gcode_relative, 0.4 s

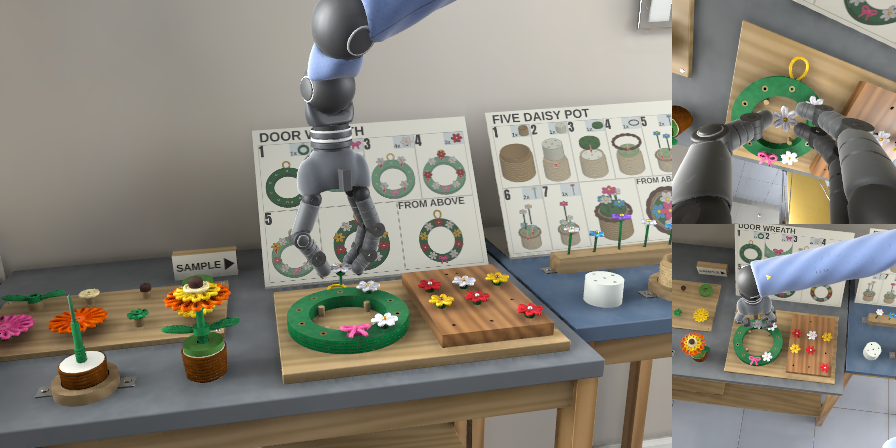R 700 216 102, -1 -1 -100, -3 -100 1, 28, tips 0 -26 176, 15 25 178, -15 25 178. Camera -99 582 442, 87 -40 -30, -43 -90 -5

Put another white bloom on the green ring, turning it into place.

G91 G1 X16.4 Y27.9 Z-11.2 A-0.1 B-0.1 C6.7 S13.3
